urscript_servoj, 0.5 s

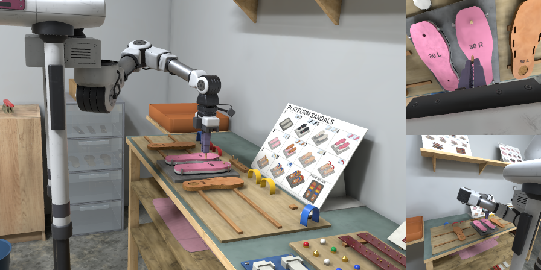R joints -60 109 92 130 77 77 -69, 602 -40 100, 0 0 -100, 0 -100 0, 5. Torso joints 653. Base. Camera 50 -1341 508, 37 90 -25, 93 -37 6
servoj([-1.0401, 1.8949, 1.6004, 2.2769, 1.3391, 1.3379, -1.2056])
rq_move(244)
set_torso([0.653])
set_base([0.000, 0.000, 0.0000])

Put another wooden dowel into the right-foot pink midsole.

servoj([-1.0842, 1.8452, 1.5628, 2.4905, 1.3951, 1.3585, -1.3801])
rq_move(255)
set_torso([0.652])
set_base([0.000, 0.000, -0.0001])
